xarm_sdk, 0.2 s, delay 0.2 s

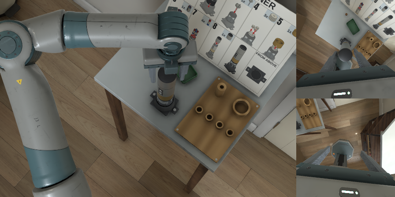R 398 -20 330, 0 0 -100, 0 -100 0, 128. L 459 473 217, 0 1 -100, 91 -42 0, 68. Camera 202 125 1253, 16 29 -94, 87 -50 -1
right.set_servo_cartesian([398.3, -20.5, 330.0, 179.9, 0.1, 0.0])
right.set_gripper_position(850)
left.set_servo_cartesian([458.5, 473.3, 217.0, 180.0, -0.4, 65.1])
left.set_gripper_position(450)

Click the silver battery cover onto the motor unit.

right.set_servo_cartesian([398.2, -20.6, 330.0, 180.0, 0.1, 0.0])
left.set_servo_cartesian([458.6, 473.5, 253.9, 180.0, -0.4, 65.1])
